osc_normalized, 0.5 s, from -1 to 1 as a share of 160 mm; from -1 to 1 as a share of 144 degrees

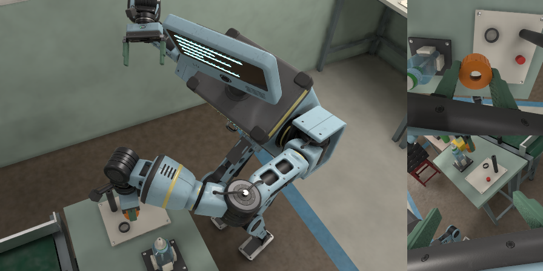R 316 -279 366, 52 60 -60, 68 -72 -13, 110. L 603 38 158, 2 0 -100, -41 -91 -1, 43. Base. Camera 822 595 1109, -44 -50 -74, -76 65 1

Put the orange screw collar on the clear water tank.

[0.000, 0.000, 0.000, 0.000, 0.000, 0.000, -1.00, -0.038, 0.480, 0.170, -0.005, 0.000, 0.344, 0.39, 0.000, 0.000, 0.000]
